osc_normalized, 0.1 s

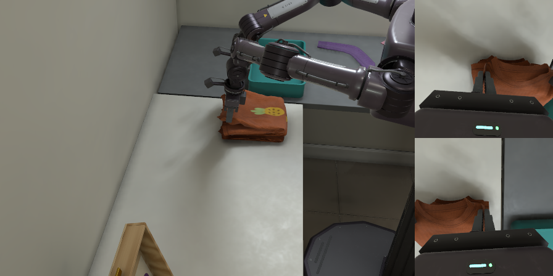R 651 -105 91, 17 6 -98, 34 -94 0, 3. L 592 62 95, 10 3 -99, 34 -94 0, 4. Base. Camera 44 1364 1245, 33 -67 -66, -90 -43 -1

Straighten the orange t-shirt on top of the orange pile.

[0.002, 0.001, 0.002, 0.000, 0.000, 0.000, 1.00, -0.002, -0.001, 0.010, 0.000, 0.000, 0.000, 1.00, 0.000, 0.000, 0.000]
